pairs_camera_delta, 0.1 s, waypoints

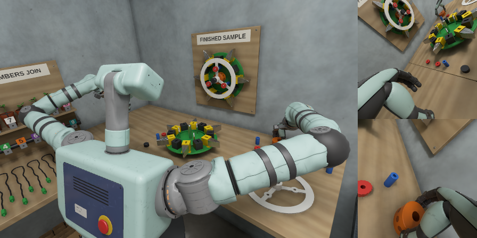R 453 100 847, 11 91 41, 6 -42 91, 49, tips 13 8 105, 20 71 105, 6 69 105. L -305 -39 1010, 11 91 40, -90 26 -35, 49, tips 13 -9 104, 20 -70 105, 5 -70 105. Base. Camera 1363, -11 -91 -41

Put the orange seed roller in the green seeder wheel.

R: position x=-2 y=-12 z=-5 rotation rx=+0.4 ry=-0.8 rz=-0.1 grip=-16 thumb thumb_x=+1 thumb_y=+26 thumb_z=-5 index index_x=-1 index_y=-13 index_z=-1 middle middle_x=+0 middle_y=-14 middle_z=-3 | L: position x=+0 y=+0 z=+0 grip=-1 thumb thumb_x=+0 thumb_y=+0 thumb_z=+1 middle middle_x=+0 middle_y=+0 middle_z=+0 | base forward=+0 left=+0 turn_left=+0.1
